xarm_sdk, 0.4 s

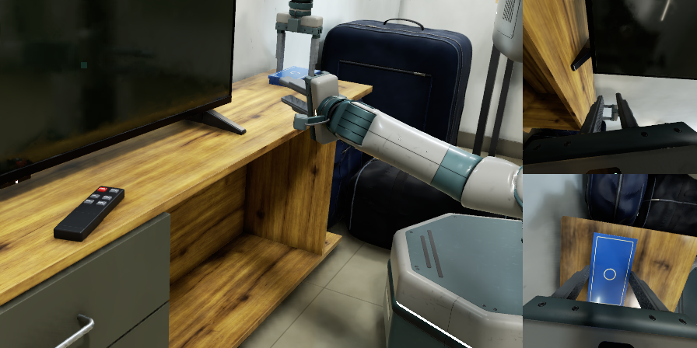R 588 -441 29, 0 0 -100, -93 36 0, 91. L 567 133 114, 57 -82 0, 17 11 98, 30. Base. Camera 474 1486 453, 9 -93 -37, -99 -13 6
right.set_servo_cartesian([588.4, -440.7, 29.0, 179.9, -0.1, -110.8])
right.set_gripper_position(605)
left.set_servo_cartesian([567.0, 133.0, 114.4, 90.3, 12.0, 34.7])
left.set_gripper_position(197)
base.move(0.0, 0.0, 0.0)

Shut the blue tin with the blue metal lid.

right.set_servo_cartesian([588.0, -440.8, 20.0, 179.9, -0.2, -110.8])
right.set_gripper_position(539)
left.set_servo_cartesian([567.1, 132.9, 114.1, 90.2, 12.1, 34.6])
